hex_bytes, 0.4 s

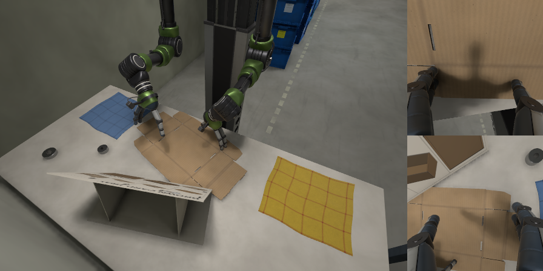R -232 553 532, -10 95 -30, -82 9 57, 126, tips 0 -75 145, 12 73 147, -12 74 146. L 29 677 575, 0 100 -1, -68 1 74, 126, tips 0 75 145, 12 -74 146, -12 -74 147. Base. Camera 693, -1 76 66, 100 2 0

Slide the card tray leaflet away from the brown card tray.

80080080080080080000080080080080080080080080080080080080080080080011F800800800800800800800800800800800800
